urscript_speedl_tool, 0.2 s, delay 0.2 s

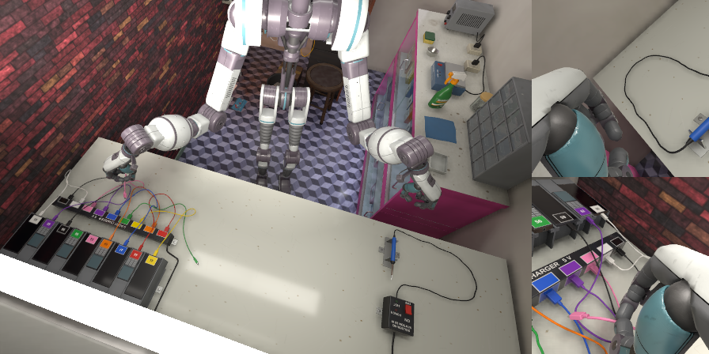R -540 984 540, -1 99 -10, -100 -2 -3, 0, tips 25 50 134, 28 65 135, 8 56 78. L 610 902 426, 1 100 0, -84 1 54, 3, tips 24 -41 133, 27 -75 135, 9 -55 93. Base. Camera 1102, 4 86 50, 100 -5 0

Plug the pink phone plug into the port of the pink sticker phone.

speedl(in_tool([-0.119, -0.143, 0.049, -0.04, 0.05, -1.11]), a=5) # right
rq_move(255) # right
set_thumb([0.000, 0.000, 0.000]) # right
set_index([0.000, 0.000, 0.000]) # right
set_middle([0.000, 0.000, 0.000]) # right
speedl(in_tool([0.000, 0.000, 0.000, 0.00, 0.00, 0.00]), a=5) # left
rq_move(249) # left
set_thumb([0.000, 0.000, 0.000]) # left
set_index([0.000, 0.000, 0.000]) # left
set_middle([0.000, 0.000, 0.000]) # left
set_base([0.000, 0.000, 0.00])
